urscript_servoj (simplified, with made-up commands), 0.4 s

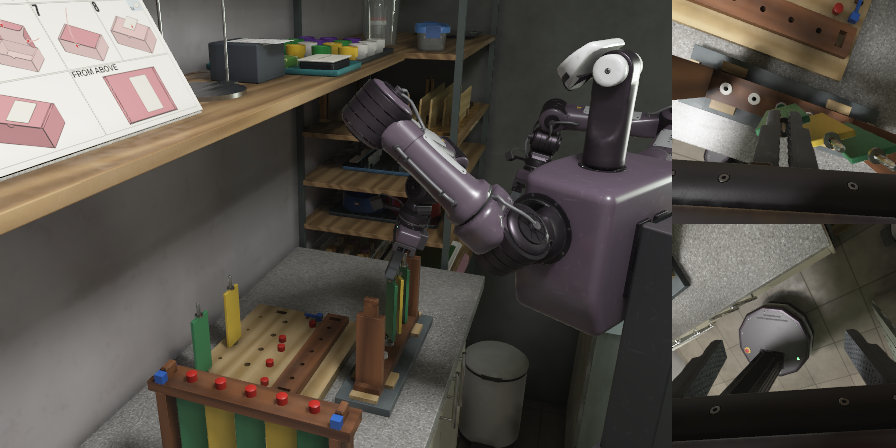R joints 143 74 -137 107 -78 27 115, 440 -345 232, 5 29 -96, 11 -95 -29, 110. L joints 139 29 -126 130 -71 14 46, 406 171 229, 22 22 -95, 71 -70 0, 7. Torso joints 840. Base. Camera -476 1026 828, 73 -58 -37, -62 -78 0
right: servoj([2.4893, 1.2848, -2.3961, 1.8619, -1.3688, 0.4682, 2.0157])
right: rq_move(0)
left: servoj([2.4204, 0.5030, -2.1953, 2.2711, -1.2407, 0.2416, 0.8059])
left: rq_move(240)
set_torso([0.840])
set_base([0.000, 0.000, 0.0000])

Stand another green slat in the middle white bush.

right: servoj([2.4874, 1.2821, -2.3962, 1.8600, -1.3667, 0.4693, 2.0163])
left: servoj([2.3769, 0.4928, -2.2146, 2.2668, -1.2232, 0.1930, 0.8165])
left: rq_move(255)
set_base([0.000, 0.000, -0.0001])
